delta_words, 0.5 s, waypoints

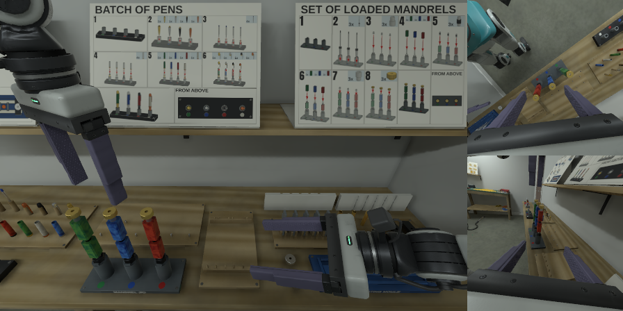R 61 366 259, -89 34 29, 31 0 95, 100. L -235 226 277, 1 100 0, -88 0 47, 100. Base. Head 4 31. Camera 1366, 0 52 86, 100 0 0

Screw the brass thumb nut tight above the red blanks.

R right 0 L left 11 up 8 near 4 ccw 4
